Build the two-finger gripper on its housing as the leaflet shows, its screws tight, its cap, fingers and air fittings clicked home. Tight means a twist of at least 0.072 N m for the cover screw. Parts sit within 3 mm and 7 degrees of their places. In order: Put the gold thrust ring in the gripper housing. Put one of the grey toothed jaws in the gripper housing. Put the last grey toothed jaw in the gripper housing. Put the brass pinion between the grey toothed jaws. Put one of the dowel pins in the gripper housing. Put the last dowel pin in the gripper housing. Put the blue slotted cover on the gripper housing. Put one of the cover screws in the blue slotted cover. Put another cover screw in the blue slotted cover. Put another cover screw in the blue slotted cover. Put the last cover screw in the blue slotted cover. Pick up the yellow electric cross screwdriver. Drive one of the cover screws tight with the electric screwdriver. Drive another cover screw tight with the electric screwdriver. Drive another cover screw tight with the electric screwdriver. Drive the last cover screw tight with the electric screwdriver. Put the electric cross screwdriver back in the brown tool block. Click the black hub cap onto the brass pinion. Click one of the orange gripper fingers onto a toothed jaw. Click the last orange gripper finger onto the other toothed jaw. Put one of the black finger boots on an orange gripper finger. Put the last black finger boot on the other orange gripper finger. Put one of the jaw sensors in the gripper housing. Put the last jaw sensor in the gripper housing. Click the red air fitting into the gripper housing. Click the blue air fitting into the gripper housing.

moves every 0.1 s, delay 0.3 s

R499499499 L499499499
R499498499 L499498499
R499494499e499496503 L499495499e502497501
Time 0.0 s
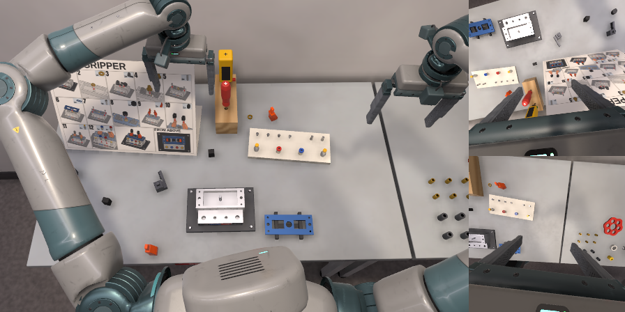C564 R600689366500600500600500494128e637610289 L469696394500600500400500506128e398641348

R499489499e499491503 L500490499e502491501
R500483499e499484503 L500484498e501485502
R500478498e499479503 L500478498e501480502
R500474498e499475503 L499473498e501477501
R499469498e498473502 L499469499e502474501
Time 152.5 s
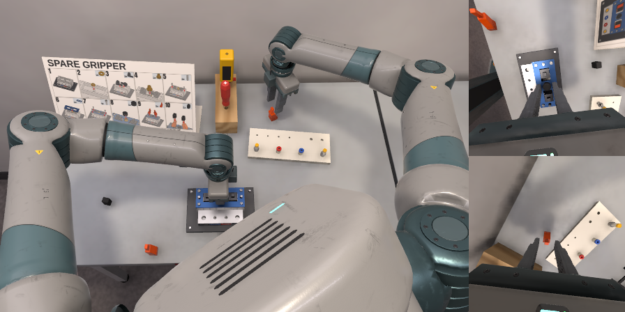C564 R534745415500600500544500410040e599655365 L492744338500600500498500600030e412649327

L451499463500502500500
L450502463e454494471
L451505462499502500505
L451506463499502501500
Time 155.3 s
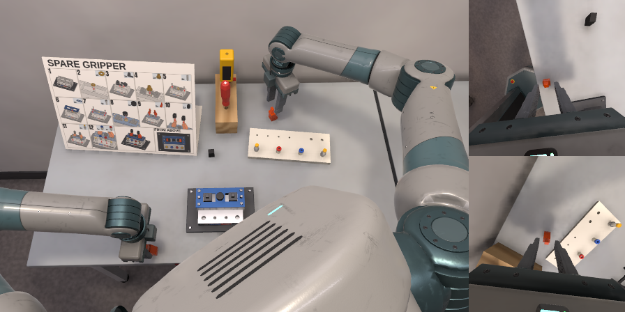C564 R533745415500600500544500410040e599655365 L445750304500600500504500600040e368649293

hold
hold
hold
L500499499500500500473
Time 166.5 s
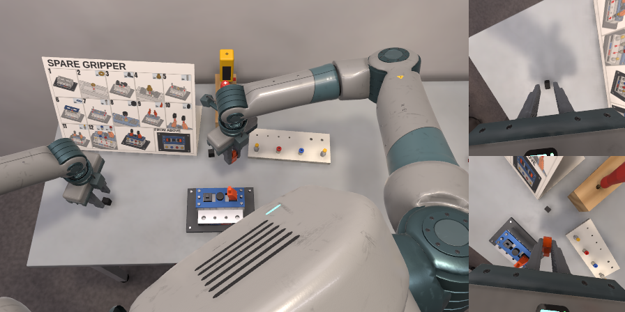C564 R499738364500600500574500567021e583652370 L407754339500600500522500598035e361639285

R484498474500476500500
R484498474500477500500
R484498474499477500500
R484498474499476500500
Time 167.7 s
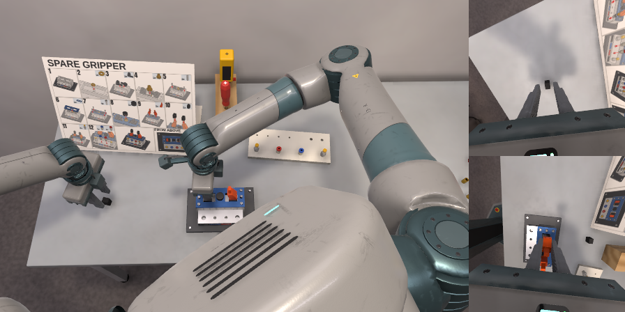C564 R483738339500600500500500600021e560652371 L407754339500600500521500598035e361639286

hold
hold
hold
R502499500 L503499499
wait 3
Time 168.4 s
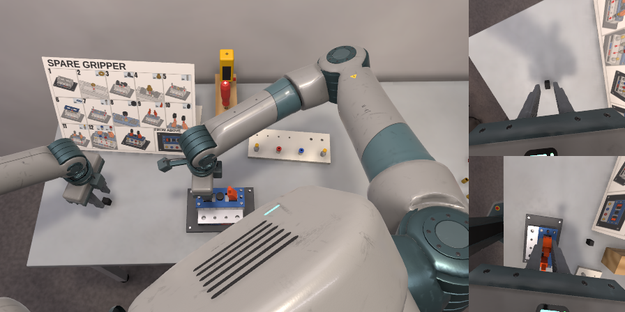C564 R483739339500600499498501600021e559653371 L407754339500600500521500598035e361639286

hold
R502501499
R502503499501499500500
R503505499501499499500 L501498500
R502506499
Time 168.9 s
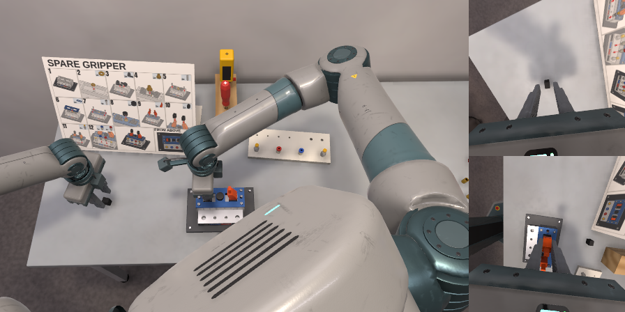C564 R483738339500600499498501600021e559653371 L408754339500600500521500598035e361639286

R502506499
R502506498 L501499499
R502506498
R501507499
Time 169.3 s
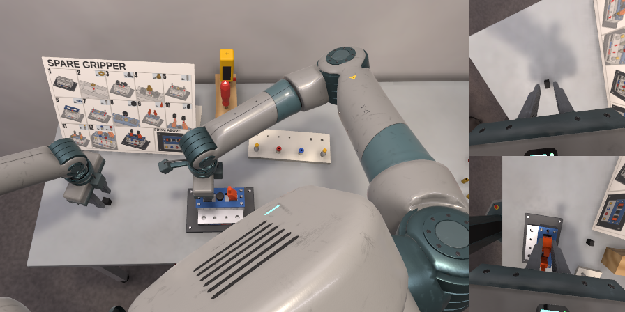C564 R483740339501600500498500600021e559653371 L408754339500600500521500598035e361639286

R501507499
R501506499e499501500
R501507499
R501509499
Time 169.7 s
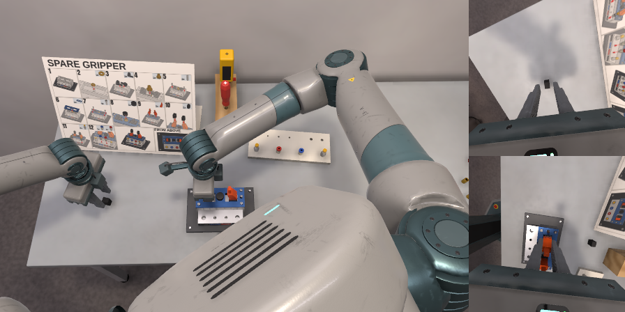C564 R484743339501600500498500600021e559655370 L408754339500600500521500598035e361639286

R501499500500500500500
hold
hold
R501499499
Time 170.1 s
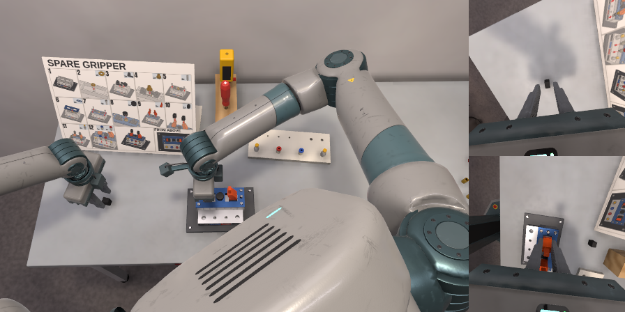C564 R484743339501600500497500600021e558655370 L408754339500600500521500598035e361639286

hold
hold
hold
R501497499
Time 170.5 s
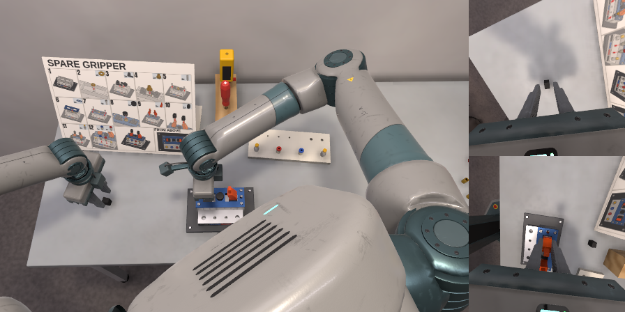C564 R483743339501600500497500600021e559655371 L407754339500600500521500598035e361639286

R501496499
hold
hold
hold
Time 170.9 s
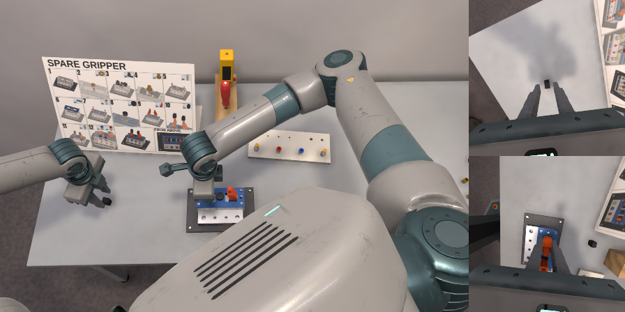C564 R484743339501600501497500600021e559655370 L408754339500600500521500598035e361639286

R501499499
hold
hold
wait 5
R501499500500500500510
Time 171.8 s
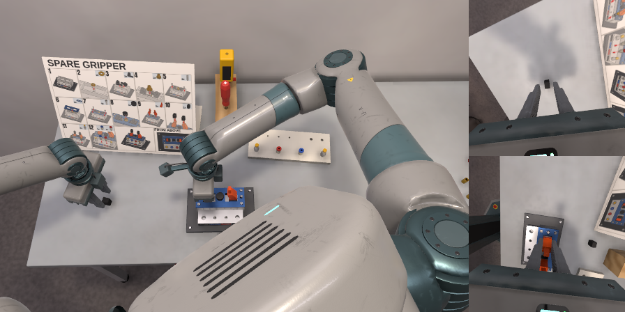C564 R483743338501600500498500600021e558655370 L408754339500600500521500598035e361639286

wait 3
R502496499
R502482499
R502467500
R501453503
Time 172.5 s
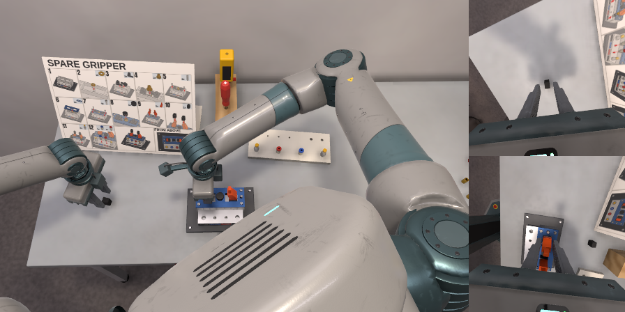C564 R483743339501600500498500600031e558655371 L408754339500600500521500598035e361639286

R502450510500499500500
R502460525500498500500
R503478540499498500500
R502501550499498500500
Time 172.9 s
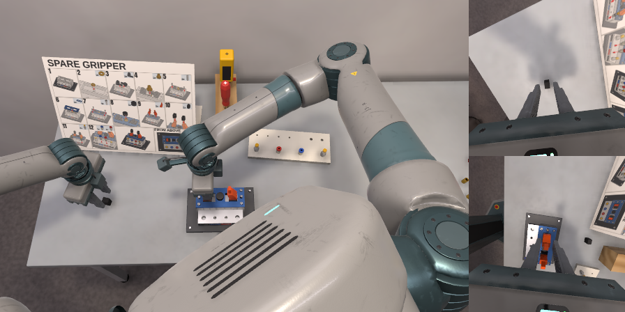C564 R484734339501600501498499600031e559650372 L408754339500600500521500598035e361639286

R502519553500498501500e512500500
R502532550500498501500
R502538547501498501500
R502541543501498500500
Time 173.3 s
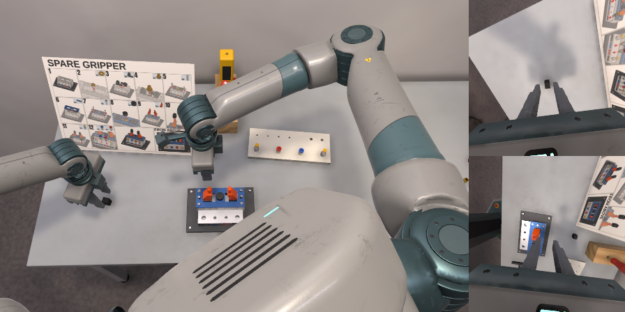C564 R484725350501600500495500600031e563642375 L408754339500600500521500598035e361639286

R502541539501498500500
R501539533501498501500
R501536527501498501504
R501531520501498501500
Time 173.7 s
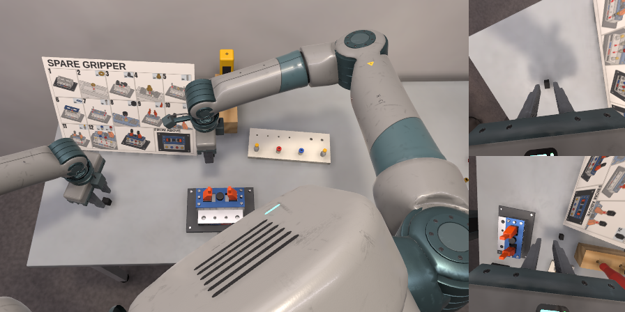C564 R484737368500600499493501600031e565645374 L408754339500600500521500598035e361639286

R501524514
R501514507
R501506503
hold
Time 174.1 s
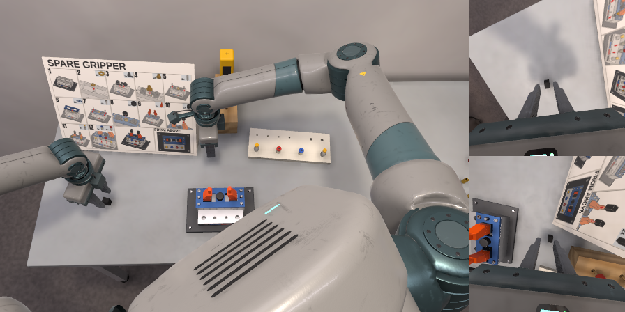C564 R484748377500600499491501600035e563652372 L408754339500600500521500598035e361639286

hold
hold
hold
R501509498
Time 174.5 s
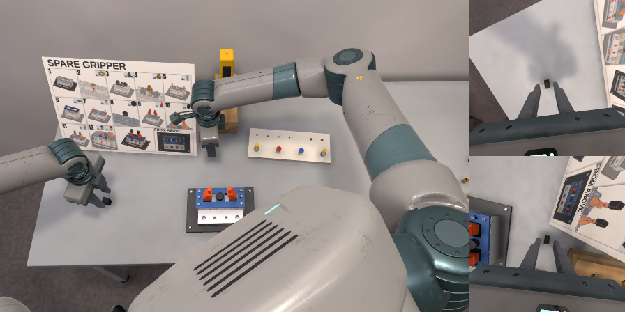C564 R484754380500600500490500599035e563654371 L408754339500600500521500598035e361639286

R501519498e494510496
R501524498e491512495
R500519500
R500511500
R501505499
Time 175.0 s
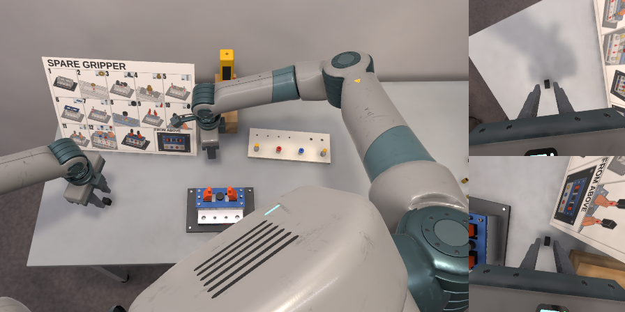C564 R484756380500600500490500600035e562656370 L408754339500600500521500598035e361639286

hold
hold
hold
R501499499500500500474
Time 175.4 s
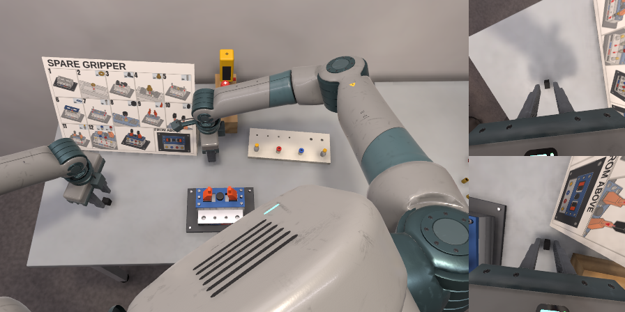C564 R484762380500600500490500599035e560658369 L408754339500600500521500598035e361639286

hold
hold
hold
hold
hold
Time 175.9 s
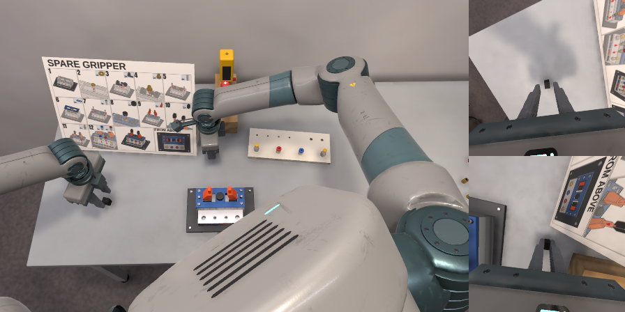C564 R484762380500600500490500599014e561658369 L408754339500600500521500598035e361639286

R503490495500506500500
R505482490500512500500
R506476485500519500500
R508476482500522500500
R507477481500523500500
R508478481500523500500
R507479480499523500500
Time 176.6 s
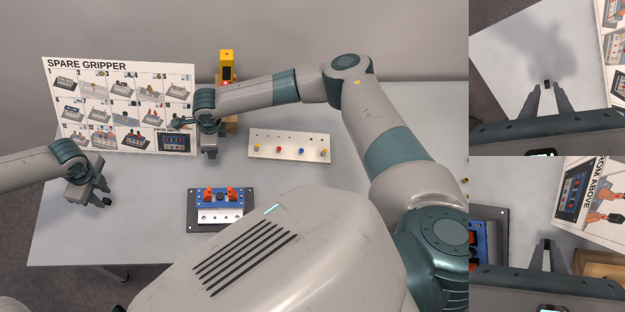C564 R484758378500600500498500600014e563657370 L408754339500600500521500598035e361639286

R508479480499523500500
R509479480500523500500e510495502
R508479479500523500500
R508479479500523500500
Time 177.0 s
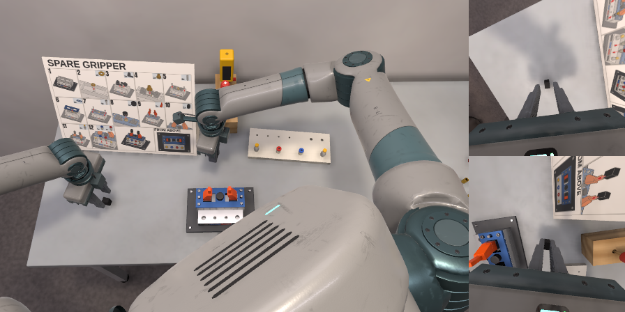C564 R487750371500600500529500596014e568655370 L408754339500600500521500598035e361639286

R508479479499523500500
R508479479499523500500
R508480479499523500500
R509480479500523500500
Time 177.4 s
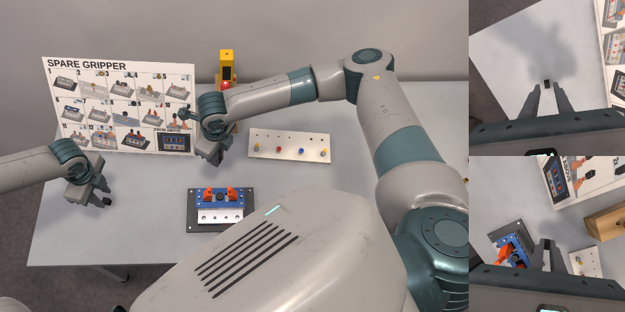C564 R489744365499600501552500586014e572654371 L408754339500600500521500598035e361639286

R509481478500523500500
R509481478500523500500
R508482477499523500500
R508482477499523500500e503500499
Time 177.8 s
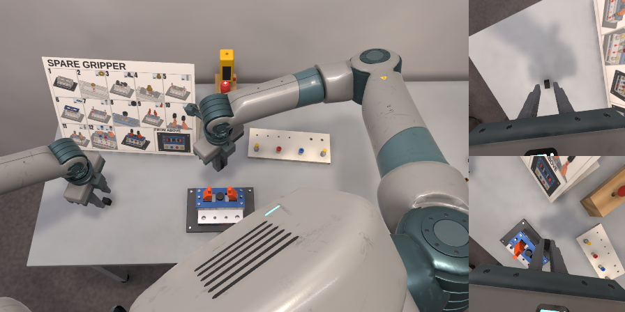C564 R492736357499600500576500566014e575654371 L408754339500600500521500598035e361639286

R509483476499523499500e503500500
R510485476500523499500
R510488476500523500500
R509497478500523500500 L501499499
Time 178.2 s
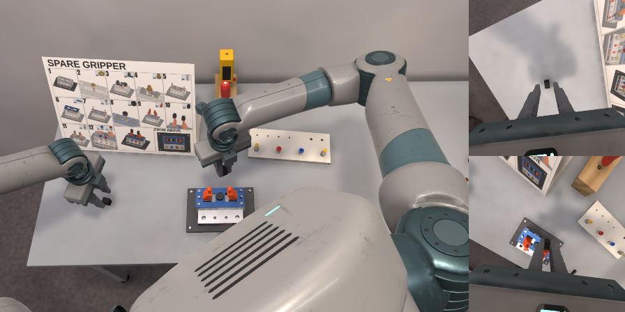C564 R495729350499600500591501542014e577655370 L408754339500600500521500598035e361639286

R507505481500521500500
R505508488499514500500
R502504494500507500500
hold
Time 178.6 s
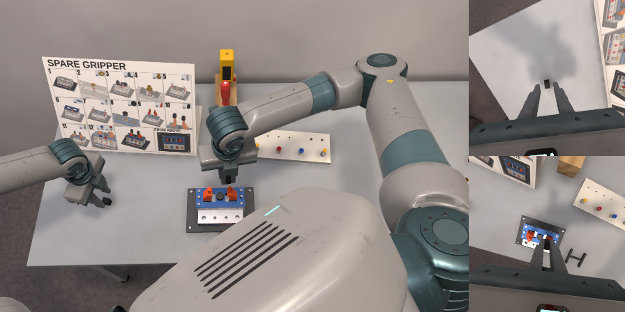C564 R498725342499600501599500515014e578657369 L408754339500600500521500598035e361639286

hold
R501500499500500500500
hold
hold
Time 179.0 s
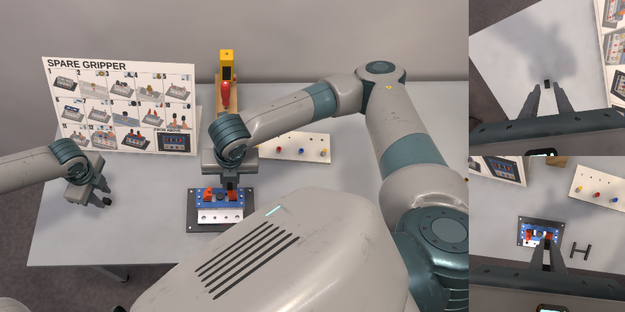C564 R499727339500600500600500503014e578660368 L408754339500600500521500598035e361639286

hold
R502500499
hold
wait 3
R501501499
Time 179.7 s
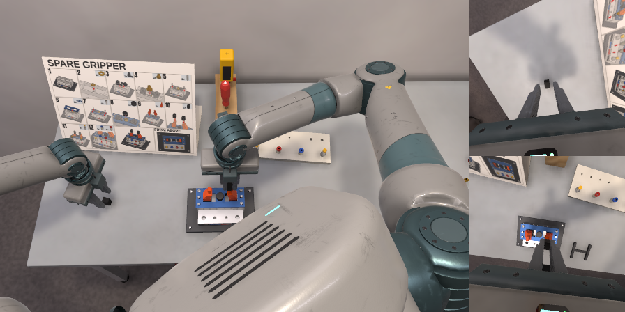C564 R499728339500600500600500503014e579660368 L408754339500600500521500598035e361639286

R501502499
R501504499
R501505499
R501506499
R501506499
R501506499
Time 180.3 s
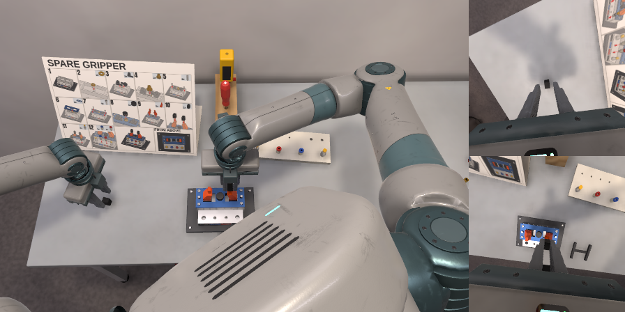C564 R499729339500600500600500503014e579661367 L408754339500600500521500598035e361639286

R501507499
R501507499
R501507499
R501506499
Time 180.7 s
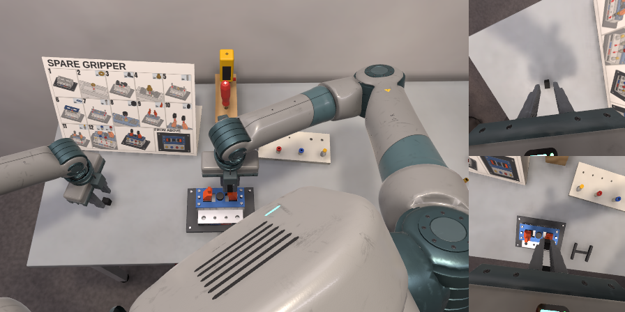C564 R499731339500600500600500503014e579662367 L408754339500600500521500598035e361639286

R501506499
R501506499
R501506499
hold
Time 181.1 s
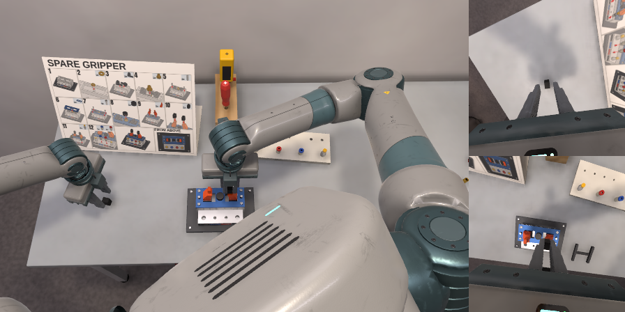C564 R499734339500600500600500503014e579663366 L408754339500600500521500598035e361639286

R501499499
hold
hold
hold
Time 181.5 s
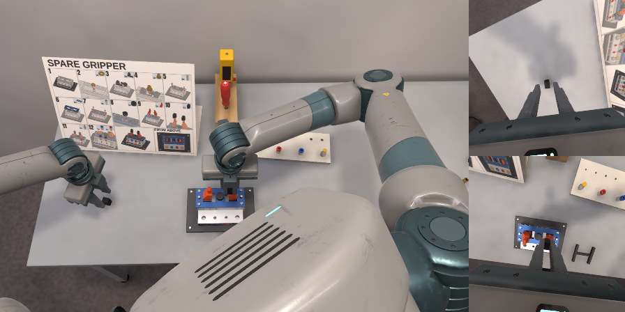C564 R499735339500600500600500503014e579664366 L408754339500600500521500598035e361639286

hold
hold
L501509499
L501518500500501500500
L501523500
